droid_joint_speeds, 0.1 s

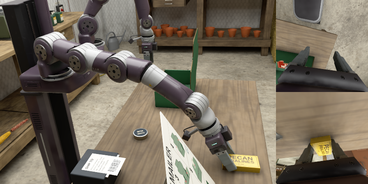R joints 18 98 -17 36 15 35 -28, 721 -366 20, 50 0 -87, -1 100 -1, 57. L joints 14 30 6 134 1 11 -15, 338 257 102, 0 0 -100, 0 100 0, 80. Torso joints 716. Base. Camera 643 -1108 640, -24 86 -45, 97 23 -8

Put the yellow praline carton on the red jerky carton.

[-0.01, -0.06, 0.00, 0.15, 0.02, -0.08, -0.02, 0.43, 0.00, 0.00, 0.00, 0.00, 0.00, 0.00, 0.00, 0.15, 0.000, 0.000, 0.000, 0.00]
